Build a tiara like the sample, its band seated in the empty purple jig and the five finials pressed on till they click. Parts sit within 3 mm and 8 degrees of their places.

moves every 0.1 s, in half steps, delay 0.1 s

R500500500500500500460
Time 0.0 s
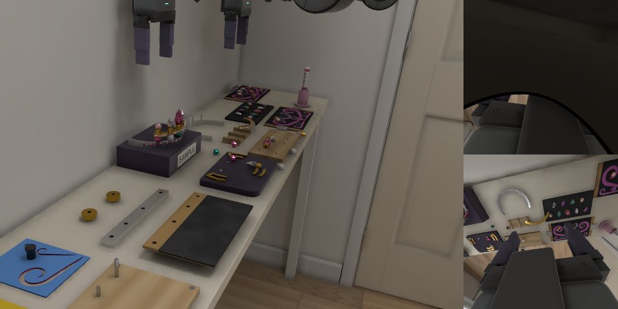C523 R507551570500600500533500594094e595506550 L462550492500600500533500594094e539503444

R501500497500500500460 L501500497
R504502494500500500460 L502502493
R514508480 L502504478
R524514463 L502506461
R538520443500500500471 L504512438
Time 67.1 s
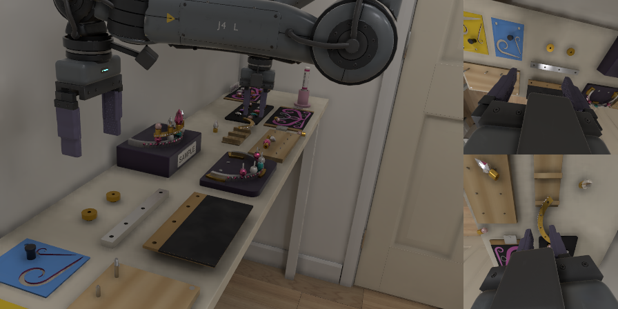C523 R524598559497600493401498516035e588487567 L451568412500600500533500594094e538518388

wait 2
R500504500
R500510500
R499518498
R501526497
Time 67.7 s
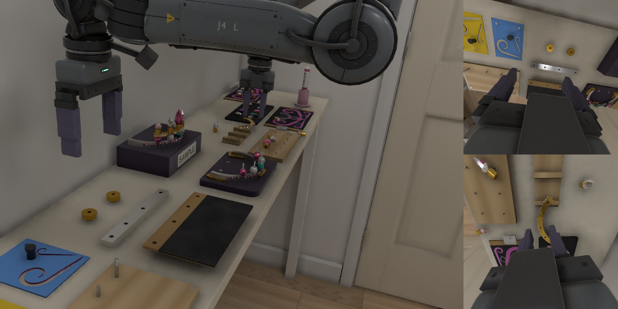C523 R524599559497600493401498516035e588488567 L451568412500600500533500594094e538518388

R502526499
R500522500
R498512501
R500506500
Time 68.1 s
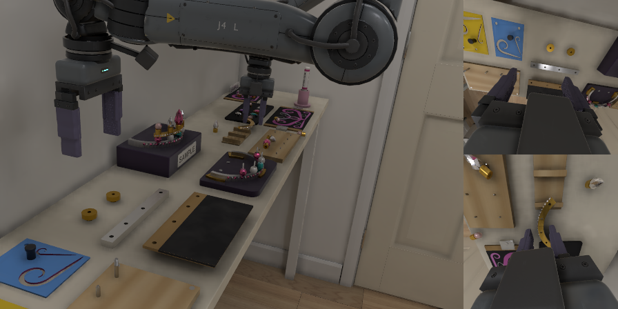C523 R524604559497600493401498516035e586490565 L451568412500600500533500594094e538518388

hold
hold
R500500500500500500465
hold
hold
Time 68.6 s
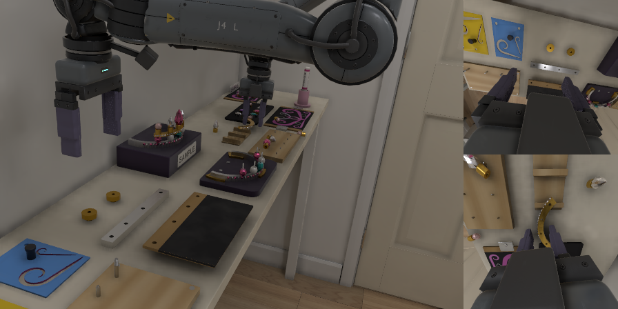C523 R524605559497600493401498516035e586490565 L451568412500600500533500594094e538518388

hold
hold
hold
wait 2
R500496500
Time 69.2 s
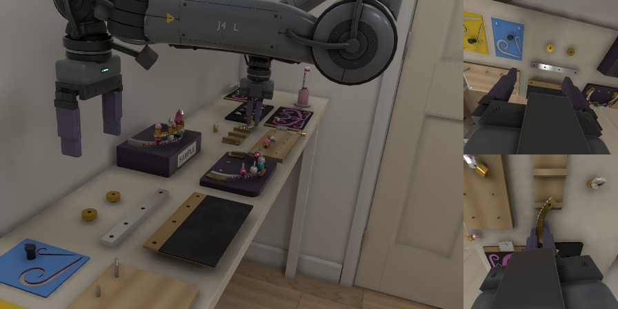C523 R524605559497600493401498516012e586490565 L451568412500600500533500594094e538518388

R500490500
R500476500
R499464496
R500454487
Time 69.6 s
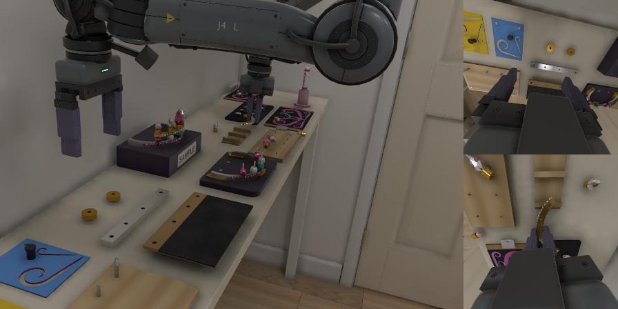C523 R524601559497600493401498516012e587489566 L451568412500600500533500594094e538518388

R501450470499502498500
R500452444501504497500
R500460421502504499500
R501466401502506499500
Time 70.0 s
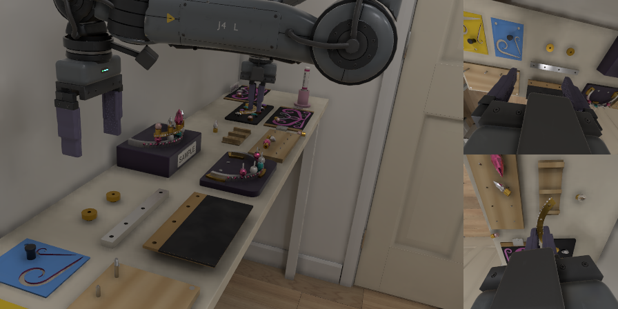C523 R524590550498600494402499518012e590486568 L451568412500600500533500594094e538518388

R502470392501506497500
R500474387501506497500
R498478387504506499500
R500484387504508499500
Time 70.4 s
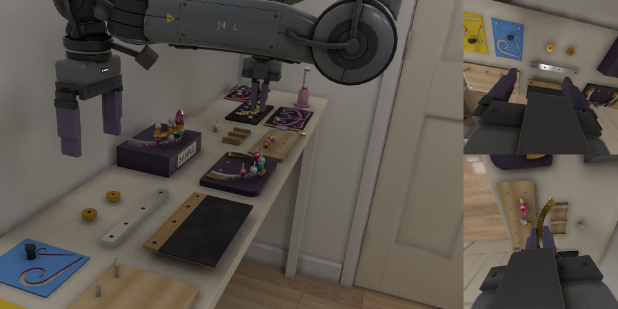C523 R524584526498600495403499523012e589491564 L451568412500600500533500594094e538518388

R500490387501508497500
R500496387501506497500e457544443
R500502387504506499500e437530453
R500510387504508499500e432526451
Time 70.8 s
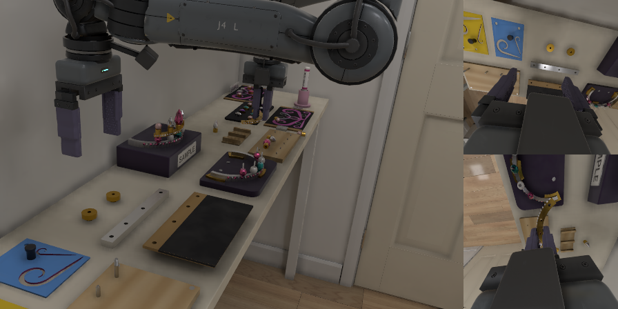C523 R524582501499600497404500528012e581501553 L451568412500600500533500594094e538518388

R500518391502508499500e450534435
R503528405502506499500
R503532422502504499500
R501530451e497518458
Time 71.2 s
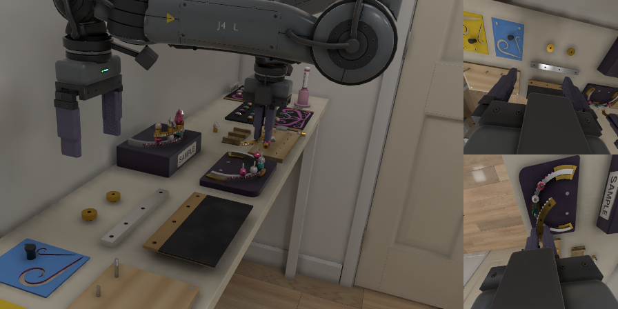C523 R524587478500600500405500532012e570508540 L451568412500600500533500594094e538518388

R499526475500502500500
R501518491
R499508498
hold
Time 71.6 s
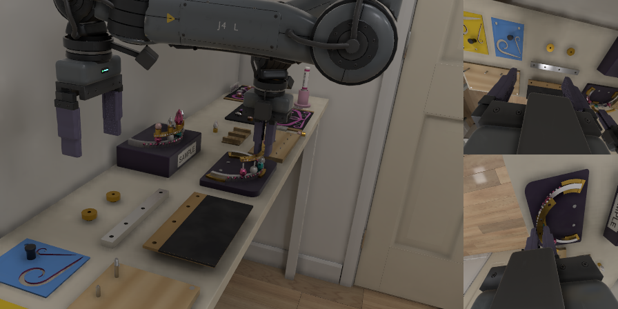C523 R524592473500600500406500534012e569510534 L451568412500600500533500594094e538518388

hold
hold
R500502500499498498500
hold
R499504503499498496500
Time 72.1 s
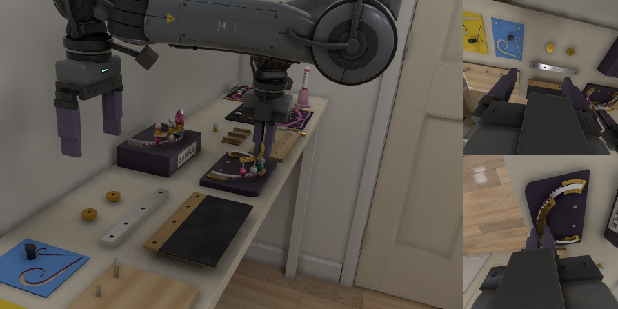C523 R524592473501600500406501533012e569510534 L451568412500600500533500594094e538518388

R499508503499498496500
R498510501
R499508498
R500508500
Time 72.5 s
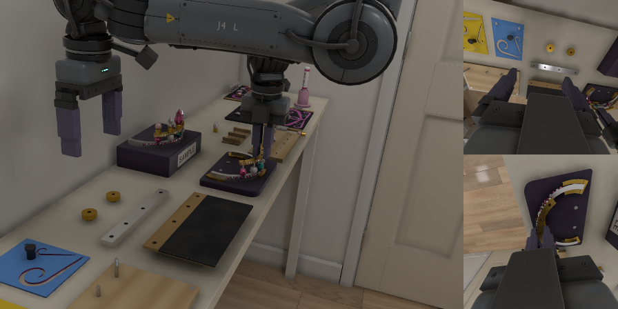C523 R524594473502600499405503532012e568510534 L451568412500600500533500594094e538518388

R501510502
R501510502
R500508500
R500506500
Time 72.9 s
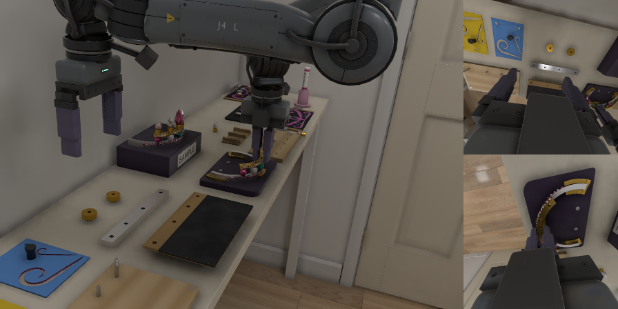C523 R524596473502600499405503532012e568510534 L451568412500600500533500594094e538518388

R500506500
hold
hold
hold
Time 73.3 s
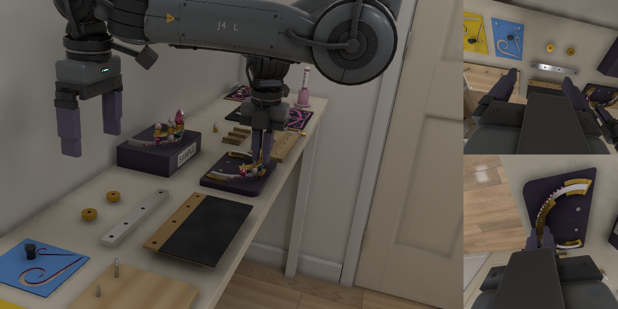C523 R524597473502600499405502532012e568510534 L451568412500600500533500594094e538518388

R502500499498500501510
hold
hold
hold
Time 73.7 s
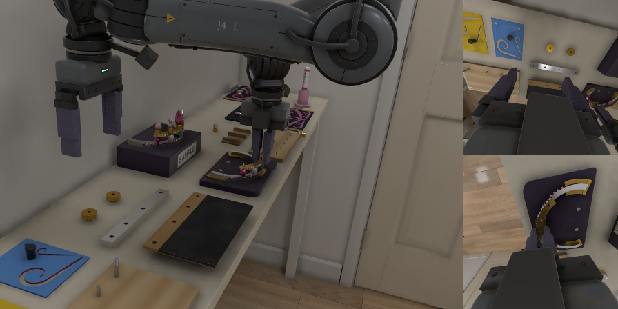C523 R524597473502600499405502532012e568510535 L451568412500600500533500594094e538518388

hold
hold
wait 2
R499494503
R500488506502498499500
